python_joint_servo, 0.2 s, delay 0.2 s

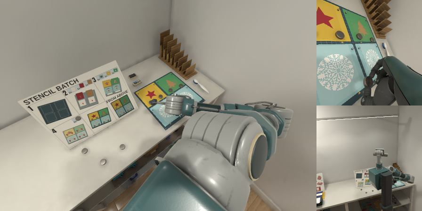R joints -40 52 8 130 7 -96 89, 252 -417 50, -19 -9 -98, 40 -92 1, 13, tips 17 27 106, 18 65 108, 7 45 64, -10 42 57, -22 41 52. Torso joints 765. Base. Head -49 57. Camera 96 -58 673, 36 -41 -84, -76 -66 0
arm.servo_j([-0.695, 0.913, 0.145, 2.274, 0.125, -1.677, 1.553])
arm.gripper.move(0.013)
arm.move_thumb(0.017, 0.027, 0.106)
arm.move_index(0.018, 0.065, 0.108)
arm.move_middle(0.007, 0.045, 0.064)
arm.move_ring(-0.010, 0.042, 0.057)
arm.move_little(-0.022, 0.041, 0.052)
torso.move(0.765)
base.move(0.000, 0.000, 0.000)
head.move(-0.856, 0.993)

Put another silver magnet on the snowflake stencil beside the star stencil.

arm.servo_j([-0.685, 0.899, 0.085, 2.224, 0.084, -1.626, 1.576])
arm.gripper.move(0.000)
arm.move_thumb(0.017, 0.029, 0.105)
arm.move_index(0.019, 0.059, 0.106)
arm.move_middle(0.007, 0.044, 0.065)
arm.move_little(-0.021, 0.041, 0.052)
